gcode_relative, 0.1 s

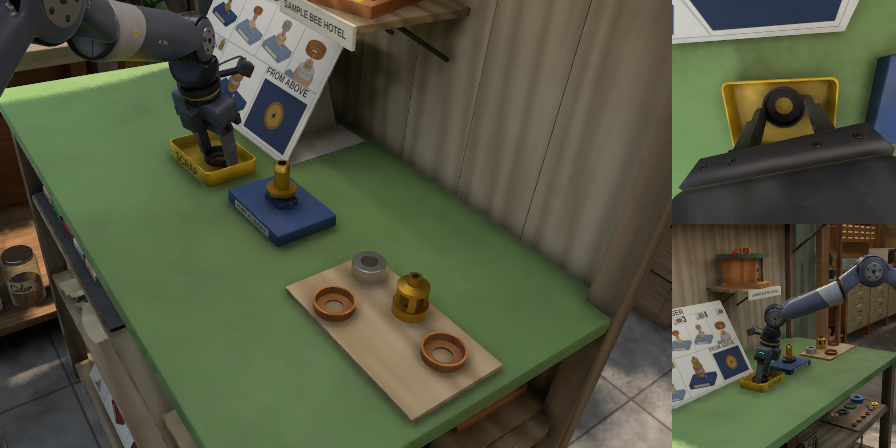R 705 233 885, 24 1 -97, 3 -100 -1, 57. Base. Camera 63 -524 1436, 65 49 -58, 64 -77 7

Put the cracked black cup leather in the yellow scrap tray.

G91 G1 X0.1 Y0.2 Z-0.4 A0.0 B0.0 C0.0 S70.2
